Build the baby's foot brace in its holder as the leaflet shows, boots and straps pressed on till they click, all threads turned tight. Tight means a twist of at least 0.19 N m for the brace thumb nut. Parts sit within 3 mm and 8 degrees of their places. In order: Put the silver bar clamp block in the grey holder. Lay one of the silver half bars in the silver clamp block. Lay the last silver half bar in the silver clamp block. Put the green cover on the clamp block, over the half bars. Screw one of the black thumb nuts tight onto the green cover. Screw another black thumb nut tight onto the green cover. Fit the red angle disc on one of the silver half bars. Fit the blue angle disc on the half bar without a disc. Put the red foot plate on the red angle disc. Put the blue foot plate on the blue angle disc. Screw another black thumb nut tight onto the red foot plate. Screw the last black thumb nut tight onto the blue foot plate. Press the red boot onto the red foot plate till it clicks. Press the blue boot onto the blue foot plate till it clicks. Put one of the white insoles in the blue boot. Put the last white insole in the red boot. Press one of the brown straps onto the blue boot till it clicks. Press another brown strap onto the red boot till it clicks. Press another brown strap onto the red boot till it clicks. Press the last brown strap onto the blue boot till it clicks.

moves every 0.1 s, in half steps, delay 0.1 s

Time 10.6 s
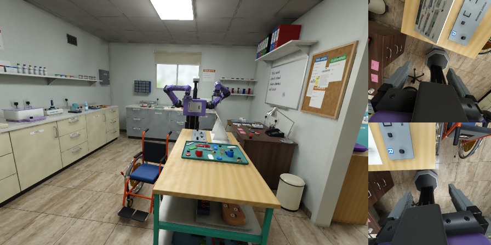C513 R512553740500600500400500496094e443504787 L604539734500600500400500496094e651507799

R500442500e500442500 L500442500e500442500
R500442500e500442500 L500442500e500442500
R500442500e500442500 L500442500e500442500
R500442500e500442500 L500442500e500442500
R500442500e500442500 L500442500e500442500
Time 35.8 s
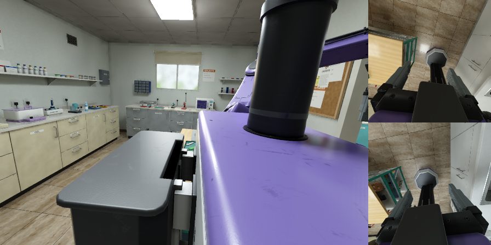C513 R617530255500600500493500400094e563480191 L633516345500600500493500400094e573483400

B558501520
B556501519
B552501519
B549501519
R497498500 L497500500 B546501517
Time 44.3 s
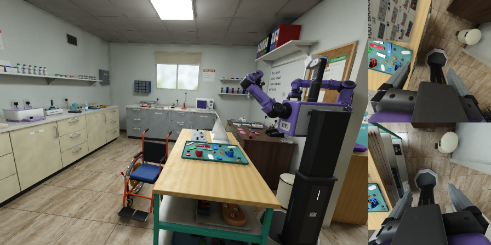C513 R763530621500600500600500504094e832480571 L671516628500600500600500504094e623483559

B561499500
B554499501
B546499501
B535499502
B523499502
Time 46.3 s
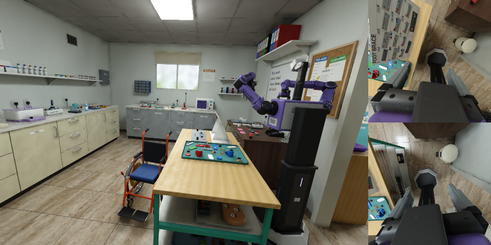C513 R762530654500600500600500501094e831480607 L670516661500600500600500504094e622483595

R534476479500570500500
R539472476500580500500e529506472
R542470476500586500500e535514475
R542470476500588500500e536522483
R542470476500588500500e536524483
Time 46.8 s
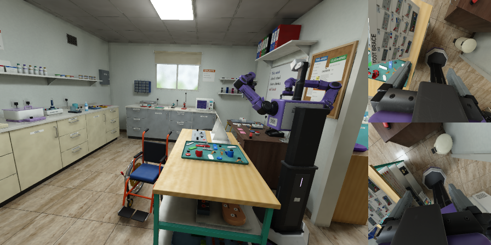C513 R768525650500600500589500454094e836481603 L670516660500600500600500504094e622483595

R542470476500588500500e535528487
R541472474498586499500e532526488
R535476478498576499500
R527480484498560499500
R516488490500538500500
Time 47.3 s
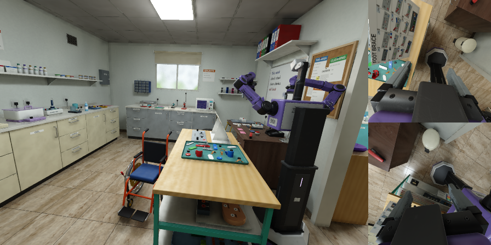C513 R776519645500600500549500413094e843486600 L670516660500600500600500504094e622483595

hold
R503498497
hold
hold
B501500501
B505500507
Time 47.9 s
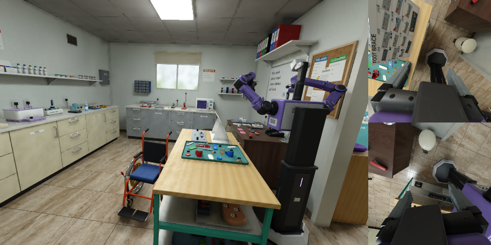C513 R778518644500600500538500408094e844486598 L670516661500600500600500504094e622483595

B514500520
B525501536
R497502510 L495504509 B535502551
B542503562
R492502509 L492504506 B549503570
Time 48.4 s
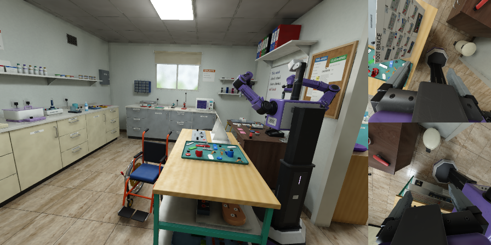C513 R770518656500600501546501411094e839486616 L661515663500600500599500513094e618483595

R493500502 B554504576
B556504580
L497500497 B556505580
B555505576
B551504570
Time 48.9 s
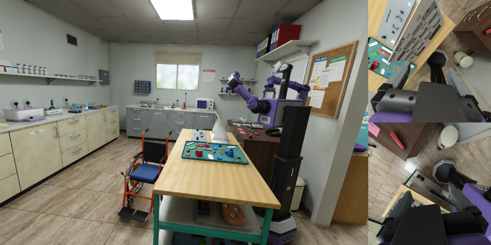C513 R732518693500600500570500428094e806486680 L626516668500600500591500541094e604483588

B545503560
L503498497 B537503550
B528502538
R508498494 B517501522
B507501508
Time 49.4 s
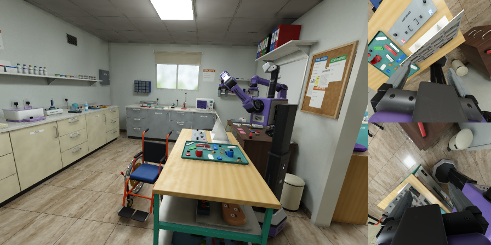C513 R703518710500600500582500442094e784486705 L603516666500600500582500557094e598483584

L510496498
hold
hold
hold
hold
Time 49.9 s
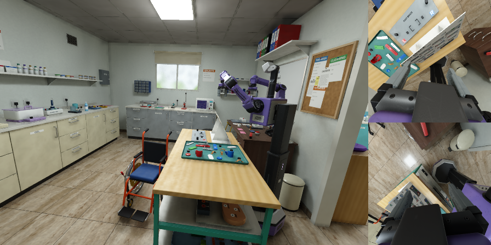C513 R702518710500600500582500443094e782486708 L603516665500600500582500558094e598483584

R499500502
hold
hold
hold
hold
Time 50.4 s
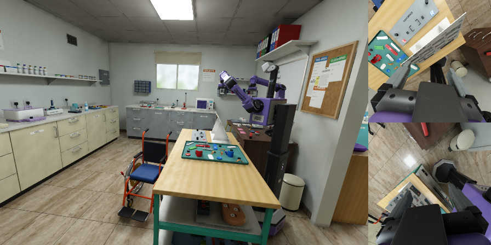C513 R702518711500600500582500443094e782486708 L602516665500600500582500558094e598483584

hold
L481508494500512500460
L462518489500528500460
L430540480500550500460
L404560473500568500481
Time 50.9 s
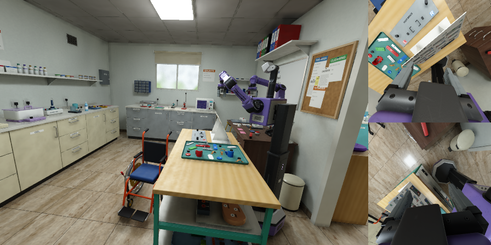C513 R702518711500600500582500443094e782486708 L600517665500600500584500554064e597484584

L384580466500582500500e444592473
L375588464500590500500e447600470
L374592460500592500500
L375592456500594500500
L377592450500594503500
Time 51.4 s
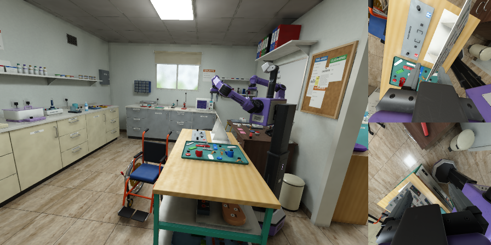C513 R701518711500600500582500443094e782487708 L577533658501600500600499497045e586504577

L381594445500594503500
L385598438500594503500
L390600432500594503500
L399604424502592501500
L410604417502590501500
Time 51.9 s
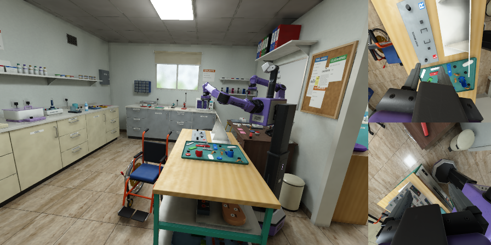C513 R701518711500600500582500443094e782487708 L556550648501600500582499443045e583516571

L425606406499586502500
L440608398500582503500
L458608390500576503500
L474606383502570501500
L492602377500562500500
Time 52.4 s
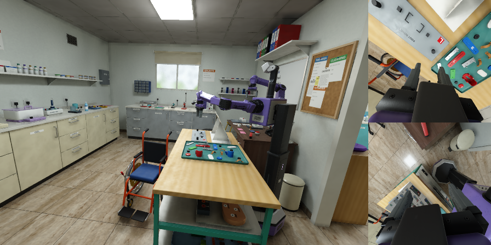C513 R701518711500600500582500443094e782487708 L541571630501600500537500407045e585526559

L508598375500554500500
L522596374499546502500e564534404
L531590371499538502500
L540586371500534500500
L548584370500528500500
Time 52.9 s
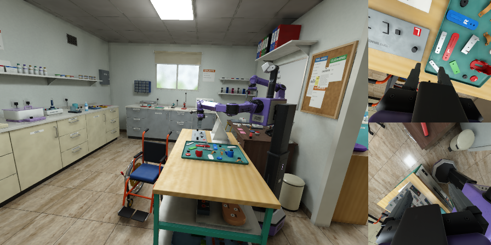C513 R701518711500600500582500443094e782486708 L542591605500600500501500400045e596534541

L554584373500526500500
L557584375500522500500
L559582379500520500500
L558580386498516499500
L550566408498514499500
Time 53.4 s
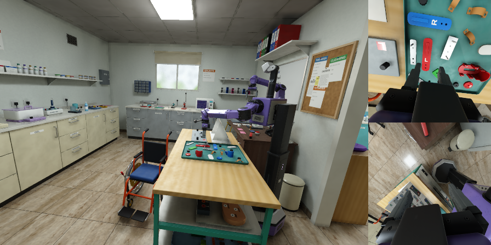C513 R701518711500600500582500443094e782486708 L552607580500600500483500401045e615540525

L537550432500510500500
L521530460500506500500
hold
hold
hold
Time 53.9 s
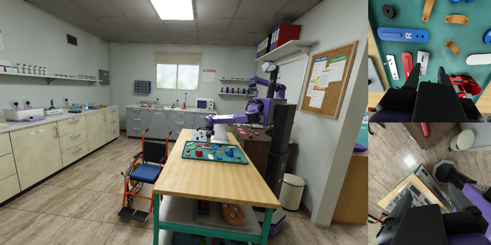C513 R702518710500600500582500443094e782486708 L559617567500600500477500403045e626543520

hold
L501498511500498500497
L500498521e490506505
L500496531500496500500
L498496533
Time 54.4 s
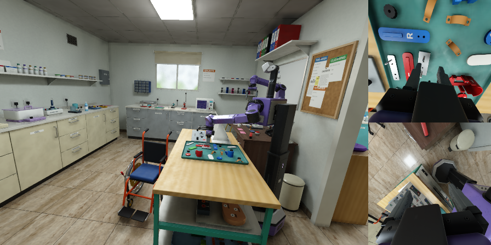C513 R702518710500600500582500443094e782486708 L559617569500600500477500403042e626543520

L500498524
hold
hold
hold
hold
L510502501500500500497
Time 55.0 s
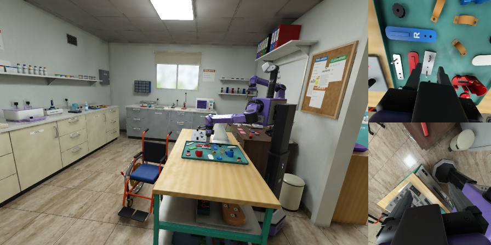C513 R702518710500600500582500443094e782486708 L559617572500600500479500402042e623543521

L520504499500502500497
L528504498
L528508498
L521524497
L513542498
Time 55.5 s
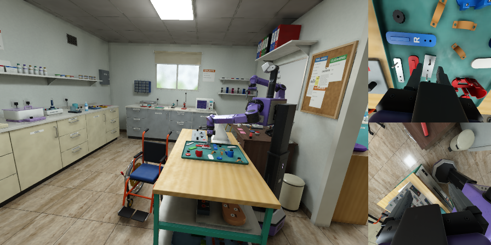C513 R702518711500600500582500443094e782486708 L563617572500600500478500403039e626543520

L504554498
L502556501
L500542500
hold
hold
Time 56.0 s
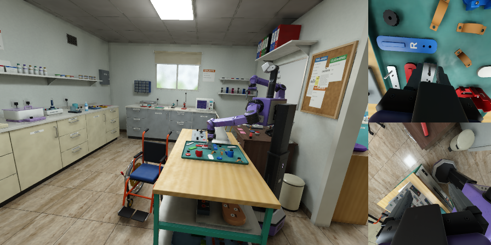C513 R701518711500600500582500443094e782486708 L564627572500600500478500403039e625544521

hold
hold
hold
L500500500500500500461
hold
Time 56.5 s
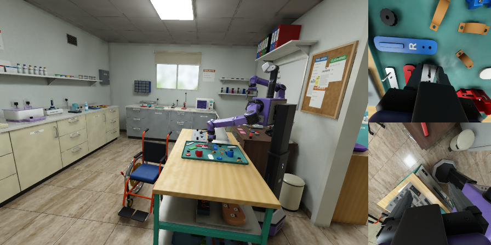C513 R702518711500600500582500443094e782486708 L564628572500600500478500403039e625545521

L500500500
hold
L500488500e507504498
L500468500
L499444510500496500500
L499430523500490500500
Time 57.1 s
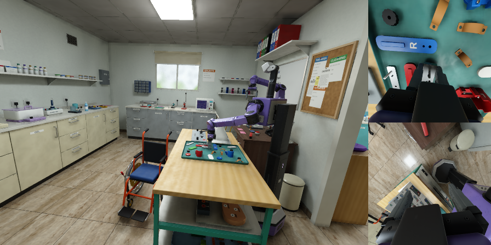C513 R701518710500600500582500443094e782486708 L564625572500600500478500403033e625545521

L496430557500474500500
L493444600500452500500
L492464638500434500500
L491482661500424500500
L490492668500420500500
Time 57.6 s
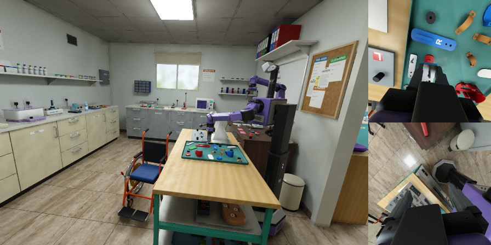C513 R702518710500600500582500443094e782486708 L563614591500600500509500400033e613539526

L490496671501418498500
L490496671502416501500
L492498672502416501500
L490498674502416501500
L490500674502416501500
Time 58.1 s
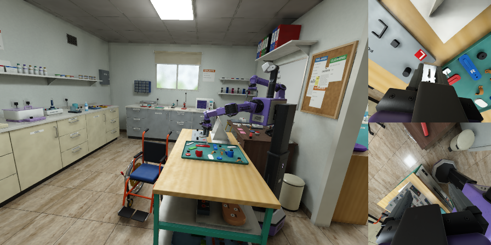C513 R702518710500600500582500443094e782486708 L561614621500600499556499417033e593534544

L489504672502416501500
L489510672502416501500
L489516670502416501500
L488522667502418501500
L491528645502428501500
